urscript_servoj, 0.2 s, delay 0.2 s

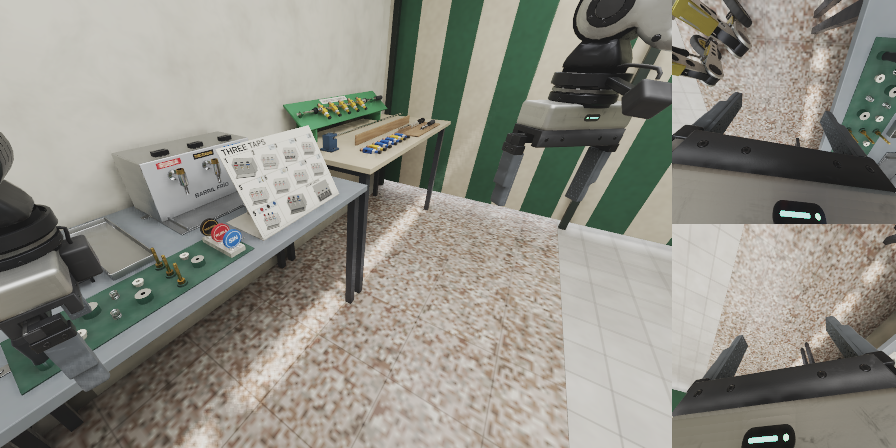R joints 137 56 -120 88 114 -101 28, 439 -342 1068, 0 0 -100, 0 100 0, 110. L joints 121 64 -107 123 107 -92 6, 351 248 964, 0 0 -100, 78 62 0, 110. Torso joints 332. Base. Head -7 31. Camera 130 -11 1228, 85 -10 -52, -12 -99 0
servoj([2.3870, 0.9704, -2.0885, 1.5345, 1.9966, -1.7673, 0.4893]) # right
rq_move(0) # right
servoj([2.1161, 1.1134, -1.8750, 2.1502, 1.8674, -1.6028, 0.1045]) # left
rq_move(0) # left
set_torso([0.332])
set_base([0.000, 0.000, 0.0000])
set_head([-0.1210, 0.5453])

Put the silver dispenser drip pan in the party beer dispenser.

servoj([2.3856, 0.9667, -2.0889, 1.5322, 1.9968, -1.7678, 0.4894]) # right
servoj([2.1155, 1.1151, -1.8753, 2.1502, 1.8658, -1.6016, 0.1031]) # left
set_base([-0.013, 0.001, -0.2195])
